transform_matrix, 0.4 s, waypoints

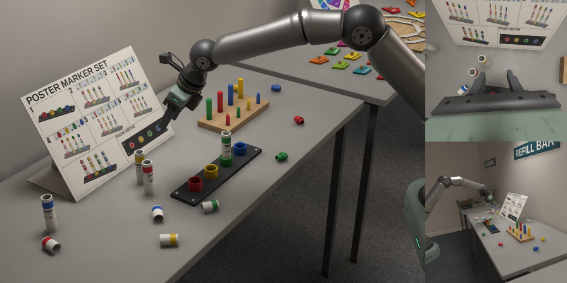R 755 -112 967, 46 -17 -87, -35 -94 0, 48. Base. Camera 529 1259 1712, 7 -86 -51, -100 -7 -1
matrix: 0.818 -0.347 0.459 0.755 -0.305 -0.938 -0.165 -0.112 0.488 -0.005 -0.873 0.967; gripper: 0.048
base: 0.000 0.000 0.000

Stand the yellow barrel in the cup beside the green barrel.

matrix: 0.835 -0.364 0.412 0.825 -0.327 -0.931 -0.161 -0.086 0.442 0.000 -0.897 0.907
